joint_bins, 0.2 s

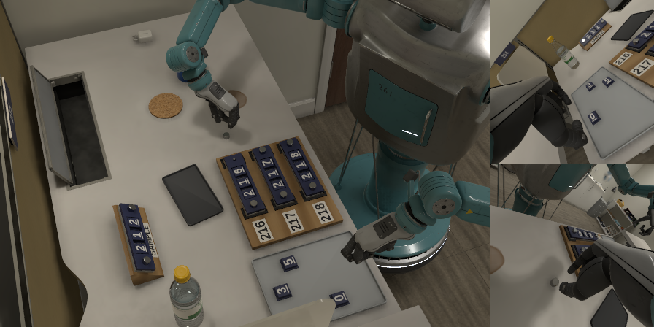R joints 108 75 -101 97 127 -75 -87, 457 -349 62, 1 0 -100, -19 98 0, 12, tips 15 28 124, 16 66 125, 6 44 74. L joints 95 49 -67 105 72 -72 24, 601 188 157, 0 0 -100, -87 50 0, 22, tips 16 -21 107, 16 -73 108, 7 -44 74. Torso joints 152. Base. Camera 1214 386 1228, -46 -40 -79, -66 75 0

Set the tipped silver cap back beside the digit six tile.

120 121 127 122 127 123 108 38 128 126 129 127 130 129 128 128 128 128 128 128 128 128 128 128 59 128 128 128 128 128 128 128 128 128 128 128 128 128
